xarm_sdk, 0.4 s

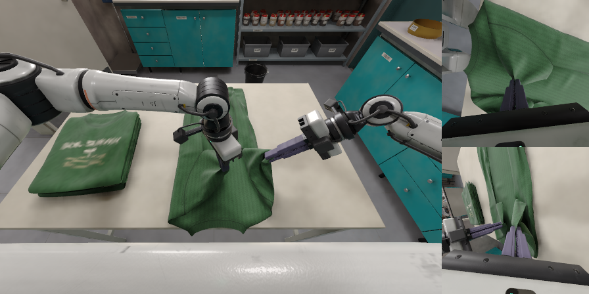R 399 -152 908, 0 71 -70, -27 -68 -68, 4. L 385 -11 874, -1 -10 -99, 87 49 -6, 3. Base. Head 0 55. Camera 142 0 1324, 57 0 -82, 0 -100 0
right.set_servo_cartesian([398.7, -152.0, 907.6, -135.9, 10.9, -11.0])
right.set_gripper_position(30)
left.set_servo_cartesian([384.8, -11.3, 873.6, -176.8, 4.9, 119.4])
left.set_gripper_position(19)
base.move(0.0, 0.0, 0.0)
head.move(-0.1, 54.9)

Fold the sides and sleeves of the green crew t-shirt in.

right.set_servo_cartesian([398.8, -152.0, 907.7, -135.8, 10.9, -11.0])
right.set_gripper_position(0)
left.set_servo_cartesian([385.7, -39.6, 866.8, -175.1, 8.6, 119.6])
left.set_gripper_position(0)
